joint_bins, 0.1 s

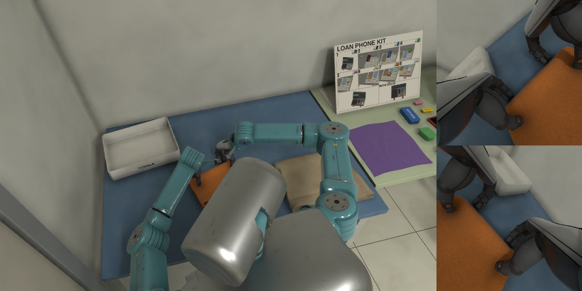R joints 89 51 -85 101 63 -63 49, 574 -221 822, -16 5 -99, 98 14 -15, 49, tips 15 15 124, 21 79 125, 4 79 125. L joints 72 -8 -58 69 25 -89 52, 580 -83 822, -16 -1 -99, -98 12 15, 49, tips 15 -15 124, 21 -78 125, 4 -78 125. Torso joints 205. Base. Camera -79 161 1781, 59 -32 -75, -53 -85 -6

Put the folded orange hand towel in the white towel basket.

128 128 128 128 129 128 127 122 128 131 128 128 126 128 128 126 128 128 128 128 127 129 128 127 121 128 125 128 128 130 128 128 130 128 128 128 128 128
